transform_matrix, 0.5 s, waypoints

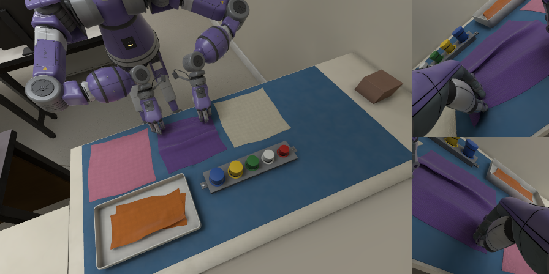R 423 12 15, 1 1 -100, 99 -11 1, 0, tips 14 49 122, 21 54 125, 4 69 124, -13 58 122. L 441 189 16, 0 0 -100, -99 11 0, 12, tips 15 -42 126, 21 -66 125, 4 -72 125, -12 -47 122. Base. Camera 962 71 674, -52 12 -84, 36 93 -9
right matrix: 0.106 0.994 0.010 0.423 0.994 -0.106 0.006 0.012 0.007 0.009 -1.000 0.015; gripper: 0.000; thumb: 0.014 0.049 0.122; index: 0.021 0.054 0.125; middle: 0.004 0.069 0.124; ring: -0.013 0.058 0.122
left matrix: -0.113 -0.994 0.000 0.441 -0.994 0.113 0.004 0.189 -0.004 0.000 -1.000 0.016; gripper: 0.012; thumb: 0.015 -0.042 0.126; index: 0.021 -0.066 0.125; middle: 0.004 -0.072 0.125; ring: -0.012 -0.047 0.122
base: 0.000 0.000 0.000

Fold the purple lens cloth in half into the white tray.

right matrix: 0.106 0.994 0.024 0.423 0.994 -0.106 0.005 0.012 0.007 0.023 -1.000 0.013; thumb: 0.017 0.059 0.118; index: 0.020 0.045 0.122; middle: 0.004 0.067 0.124; ring: -0.013 0.057 0.122
left matrix: -0.112 -0.994 0.002 0.442 -0.994 0.112 0.005 0.190 -0.005 -0.001 -1.000 0.014; gripper: 0.000; thumb: 0.017 -0.060 0.118; index: 0.020 -0.056 0.123; middle: 0.004 -0.065 0.124; ring: -0.012 -0.063 0.122
base: 0.001 0.000 0.000
